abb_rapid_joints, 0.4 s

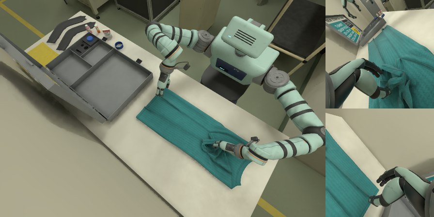R joints 121 75 -62 106 -126 110 -162, 558 -181 242, -7 0 -100, 99 10 -7, 38, tips 12 14 105, 18 65 105, 3 65 105. L joints 94 80 -63 98 140 -74 -17, 574 208 81, 0 0 -100, -27 96 -1, 40, tips 12 -13 104, 18 -66 105, 3 -66 105. Torso joints 96. Base. Camera 839 72 906, -28 -28 -92, -63 77 -4
T_ROB_R: MoveAbsJ [121.2,75.4,-62.1,105.8,-126.1,110.5,-161.6], vmax, fine, tool0;
T_ROB_R: g_MoveTo 38.0;
T_ROB_R: Set_thumb [12.2,14.2,104.6];
T_ROB_R: Set_index [17.9,64.7,105.3];
T_ROB_R: Set_middle [3.3,64.8,105.3];
T_ROB_L: MoveAbsJ [93.9,79.7,-62.8,98.1,139.8,-74.2,-17.0], vmax, fine, tool0;
T_ROB_L: g_MoveTo 40.1;
T_ROB_L: Set_thumb [12.3,-13.0,104.2];
T_ROB_L: Set_index [17.8,-65.6,105.3];
T_ROB_L: Set_middle [3.4,-65.9,105.3];
Set_torso [95.7];
Set_base [0.0,0.0,0.0];

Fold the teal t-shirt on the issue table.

T_ROB_R: g_MoveTo 38.1;
T_ROB_R: Set_thumb [12.3,14.0,104.6];
T_ROB_R: Set_index [17.9,64.8,105.3];
T_ROB_L: MoveAbsJ [91.1,79.3,-62.7,98.4,137.8,-71.8,-19.0], vmax, fine, tool0;
T_ROB_L: g_MoveTo 38.3;
T_ROB_L: Set_thumb [12.5,-13.6,104.2];
T_ROB_L: Set_index [17.7,-65.1,105.3];
T_ROB_L: Set_middle [3.4,-64.9,105.3];
